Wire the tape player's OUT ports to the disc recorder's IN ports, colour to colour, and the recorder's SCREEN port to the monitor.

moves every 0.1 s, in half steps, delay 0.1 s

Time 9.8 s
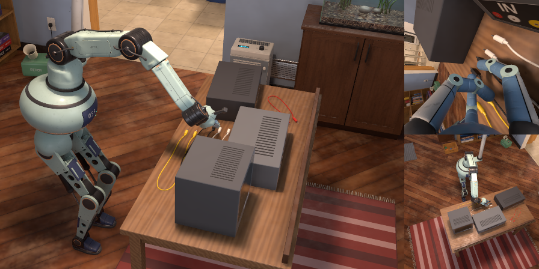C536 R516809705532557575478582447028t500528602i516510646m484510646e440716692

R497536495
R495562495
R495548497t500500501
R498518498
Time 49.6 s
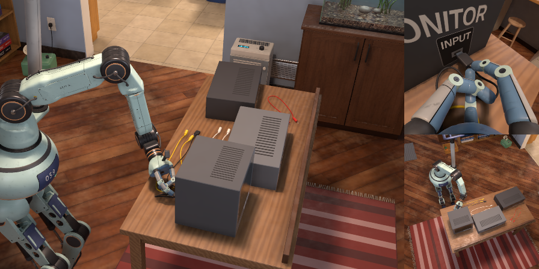C536 R478820597542539419410531468013t500528600i510502645m495500642e428711640

R515500499t500500501
R515498497t500500502
R515496497t500500502i489496494m512496492
R513498497t500500502m512494492
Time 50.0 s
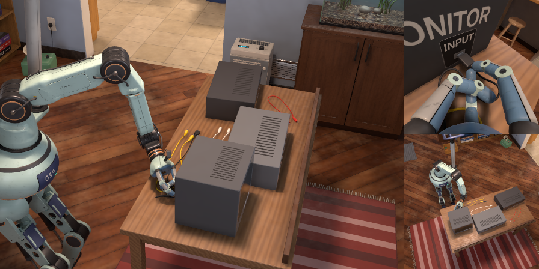C536 R479820597542540419410531468014t500528601i510505645m495502643e428712640

hold
Rt500500498i490494494
hold
hold
R513496497
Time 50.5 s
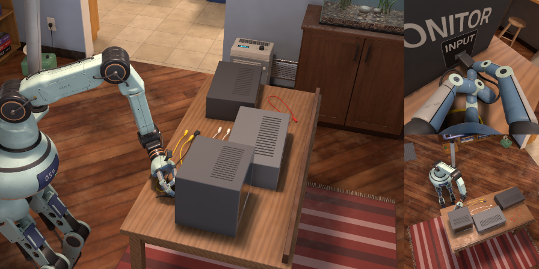C536 R480820597542540418410531469014t500528600i510505645m495503643e428712640

R516492500
R518492502
R516496500
R510500492
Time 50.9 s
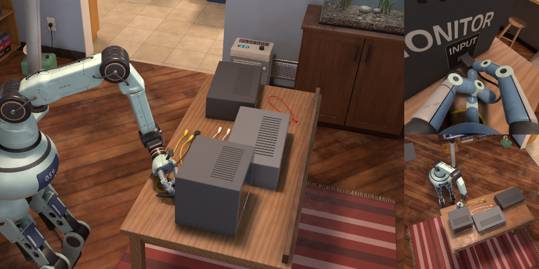C536 R481819598542540418410531469014t500528600i511505645m496504643e428711640

R509498488
R512498494
R514496501
R513498495
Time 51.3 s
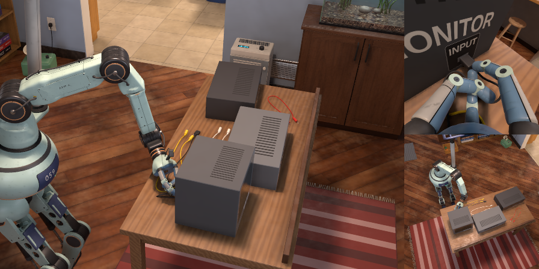C536 R481819597542540419410530469014t500528600i510504645m495505643e428711640

R511498488
R512498492
R515498499t500500501
R513498497
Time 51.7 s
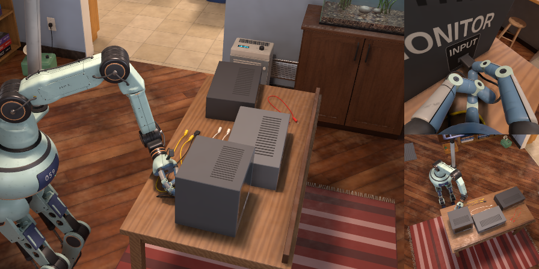C536 R481818597542540418410531469015t500528600i510504645m495506643e428711640

R512500492
hold
hold
R513502495
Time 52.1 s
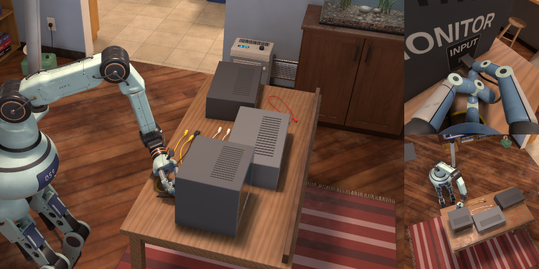C536 R481818598542540418410531469015t500528601i510504645m495506643e428711640

R515506497
R514506491
R512504484t500500499
R515502487
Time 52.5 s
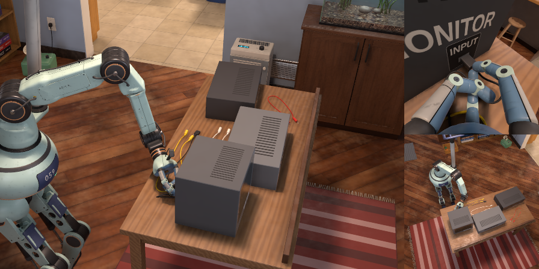C536 R481819597542540418410531469015t500528601i510504644m495506643e428712640

R518502492
Rt500500501
Rt500500502
Rt500500502
hold
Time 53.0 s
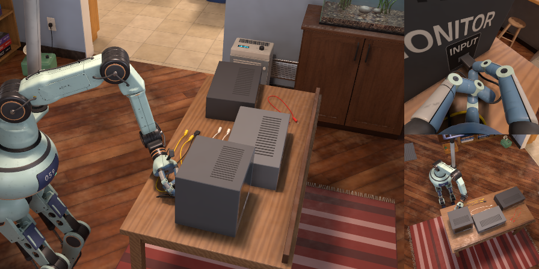C536 R481819597542540418410531469015t500528601i510504644m495506643e428712640

R514502491
R510502492
R504502493
R504502493
